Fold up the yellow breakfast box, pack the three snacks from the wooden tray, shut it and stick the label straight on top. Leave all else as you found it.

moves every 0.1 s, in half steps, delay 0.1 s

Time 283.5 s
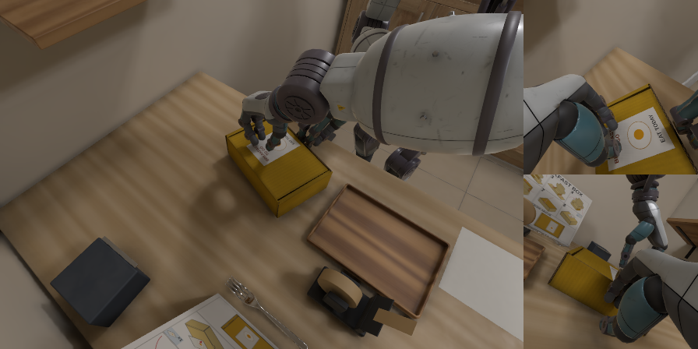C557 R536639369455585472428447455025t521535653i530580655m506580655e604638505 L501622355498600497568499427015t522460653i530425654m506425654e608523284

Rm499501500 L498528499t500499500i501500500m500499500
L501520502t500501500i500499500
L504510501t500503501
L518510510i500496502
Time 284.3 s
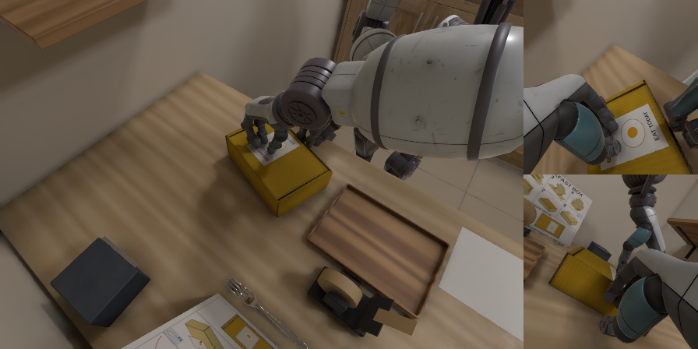C557 R536640369455585472428447455025t521535653i530580655m505581655e604639505 L504626357497600496569500427014t521460653i529426654m506424654e608523284

L544512526e510490495
L544510526t500499500i500496501e510494495
L540510525e510496495
L528510517t500499500i500496501e505498497
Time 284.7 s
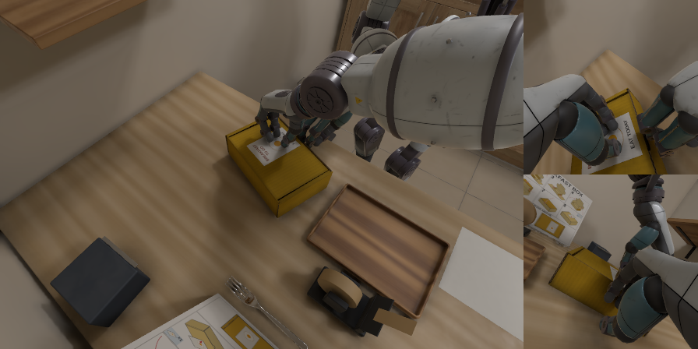C557 R536639369455585472428447455025t521535653i530580655m505580655e604639505 L513626363497600496569500427016t521461653i530424654m506424654e611521283

hold
Li501497501
hold
hold
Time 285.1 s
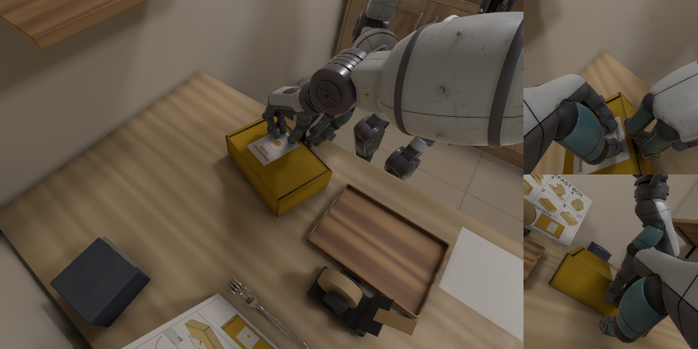C557 R536639369455585472428447455025t521535653i530580655m505580655e604639505 L516626365497600497569500427016t522460654i530423655m506424654e612520282

hold
Li500498501
Rm501500499 L502506499
L501492496
L497478489
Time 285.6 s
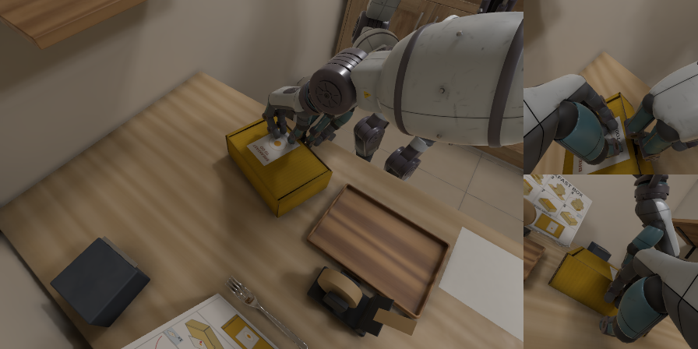C557 R536639369455585472428447455025t521535653i530580655m506580654e604639505 L516626365497600497568499427016t522460654i530423655m506424654e612520282

L481470461i500501500
L464474433499500498500i500502499
Rm499501501 L441490426i500502499e495508503
L425502437e476520511
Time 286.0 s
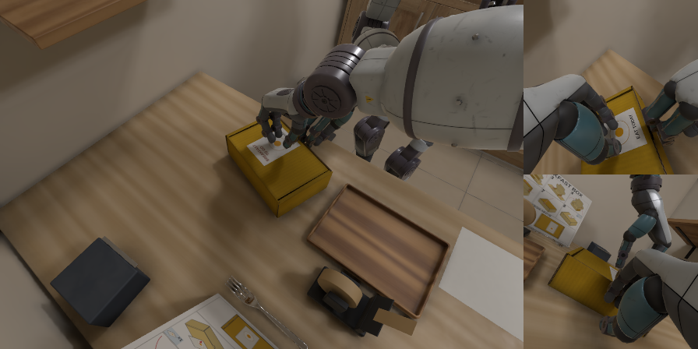C557 R536639369455585472428447455025t521535653i530580655m506580654e604639505 L511621355498600496568498427015t522460654i530424655m506424654e614519281

L437516460
L465524479
L488528492
L497526495
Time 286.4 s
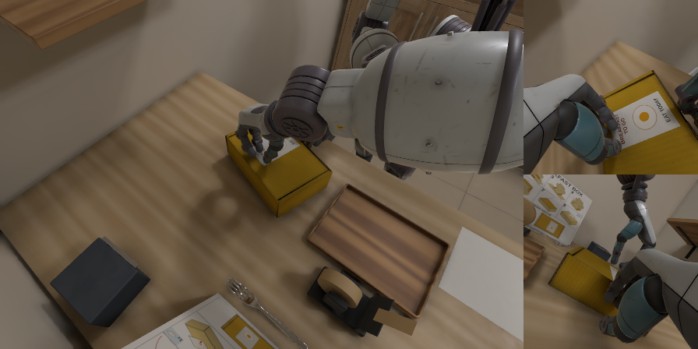C557 R536639369455585472428447455025t521535653i530580655m506580654e604639505 L500624348499600496568498427015t521460654i530424655m506424654e610524283

L502520499
L504514501
L520514510
L536512519e510482495
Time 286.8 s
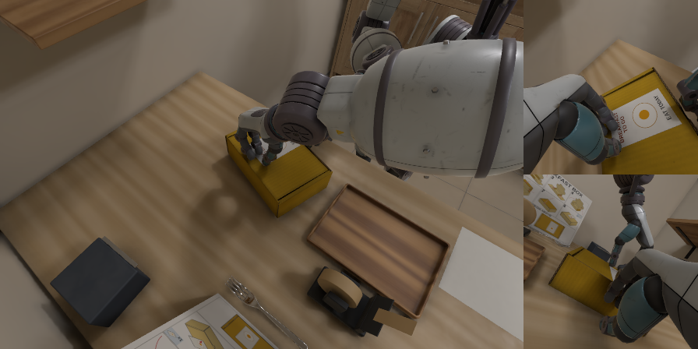C557 R536639369455585472428447455025t521535653i530580655m505580655e604638505 L500626348498600496569499427014t521460654i530426654m506424654e610526283

L548512527
L549512530i500497502
L549510532
L548510529i501496502e510484495
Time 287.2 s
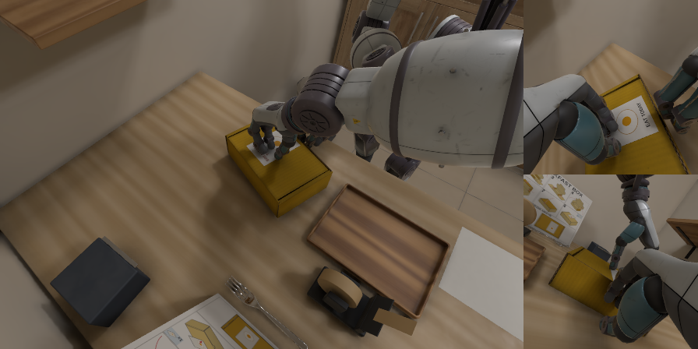C557 R536639369455585472428447455025t521535653i530580655m505580655e604638505 L509626353497600496569499427014t521460653i529427654m506424654e612522282

L548512529i501495501e507482496
L546512529
L532510518
Li501495501
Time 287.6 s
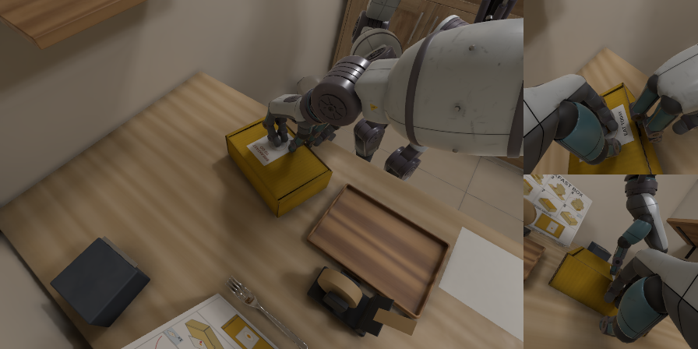C557 R536639369455585472428447455025t521535653i530580655m505580655e604638505 L517626359497600496569499427015t521460653i530425654m506424654e615519281

hold
hold
R514498509t500497500i500503500m500503500 L503488503t500503500i500493501m500497500
R526492523t500494500i500507500m501508500 L504464499498500499500t500507500i500489501m500493500
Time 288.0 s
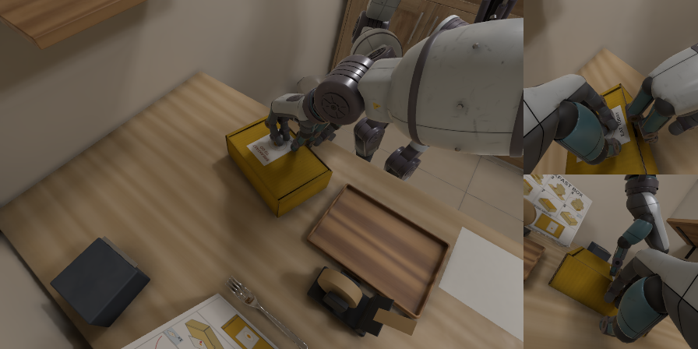C557 R536639369455585472428447455025t521535653i530580655m505580655e604638505 L518626359498600496569499427015t521460653i530424654m506424654e615519281

R528464544m500506500 L505432483498494499500t500510500i500489500m500491500e528458490
R519432560m500503500e501488546 L512416460500488500500t500508500i500495500m500492500e551450484
R498414566e480486544 L524428434500486500500i500499500e574460477
R480414565e466488538 L537454413500486500500e588480473
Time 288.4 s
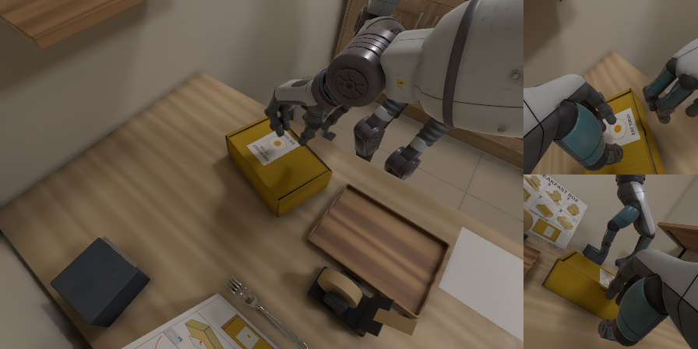C557 R541630379455585472428447455037t521530653i530587655m506587655e606637512 L520612353498600495572498431036t521469653i530412655m506414654e621512279

R469414562e455488532 L543470402501486498500e596492475
R468420557e453490525 L541472400501486498500e595496477
R478448537 L541470402500486500500e593496483
L540474410500486500500e588498487
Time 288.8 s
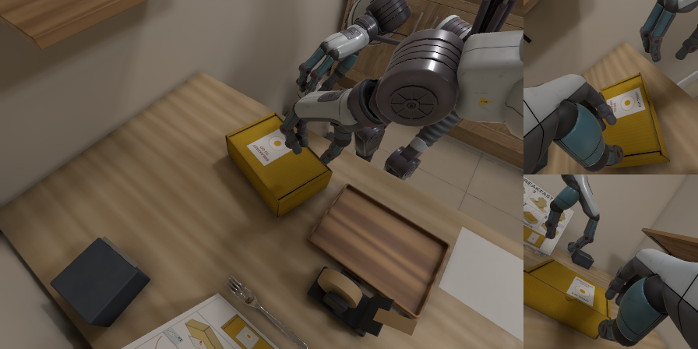C557 R535613391455585472428447455037t521530653i530587655m506587655e598634519 L528605333498600496579498439037t521470653i530413655m506413654e641509273

L526482443
R501500498 L509494478499496498500
hold
hold
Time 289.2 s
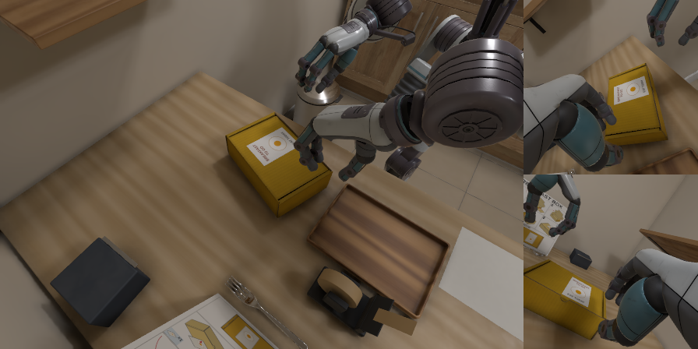C557 R535612391455585472428447455037t521530653i530587655m506587655e597634519 L533602323499600495582498443037t521470653i530413655m506413654e653509272

L499500502500500500500
R502500501
hold
hold
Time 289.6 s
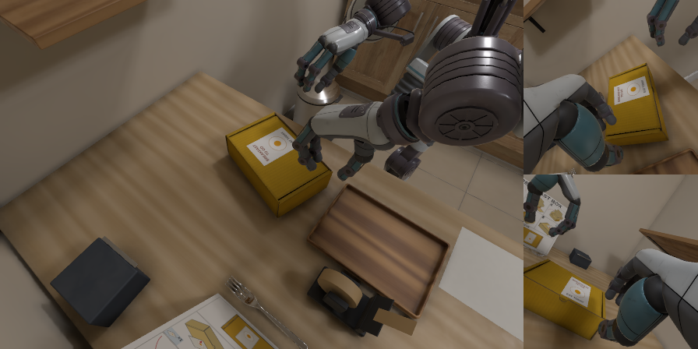C557 R535612392455585472428447455037t521530653i530587655m506587655e596634519 L533602324499600495582498443037t521470653i530413655m506413654e652509272

hold
hold
hold
hold
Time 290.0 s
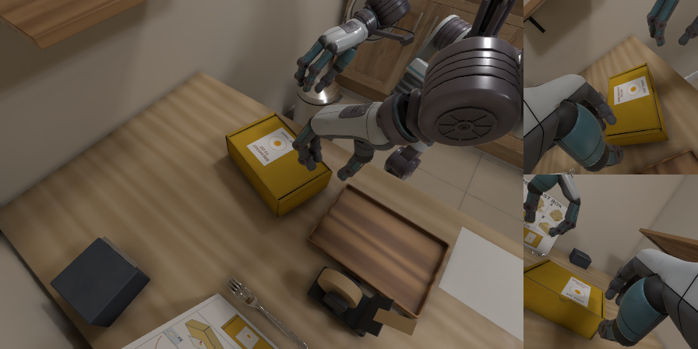C557 R534612392455585472428447455037t521530653i530587655m506587655e597634519 L533602324499600495582498443037t521470653i530413655m506413654e652509272

hold
hold
hold
hold
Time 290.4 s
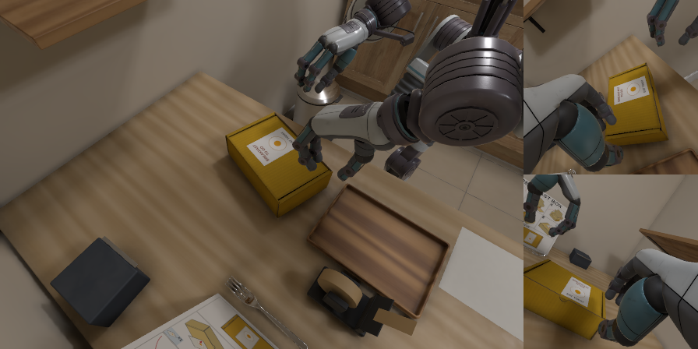C557 R535612392455585472428447455037t521530653i530587655m506587655e597634519 L533602324499600495582498443037t521470653i530413655m506413654e652509272

hold
hold
hold
hold
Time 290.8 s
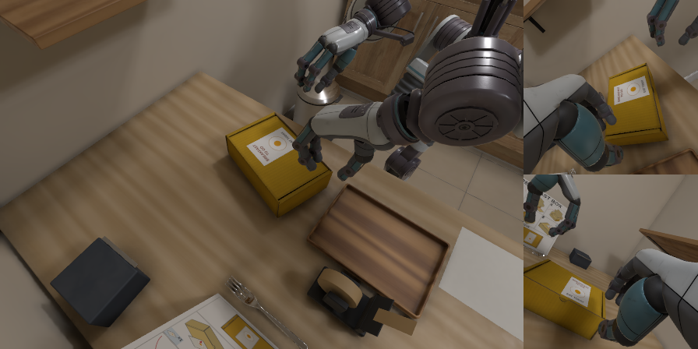C557 R535612392455585472428447455037t521530653i530587655m506587655e597634519 L533602324499600495582498443037t521470653i530413655m506413654e652509272

done
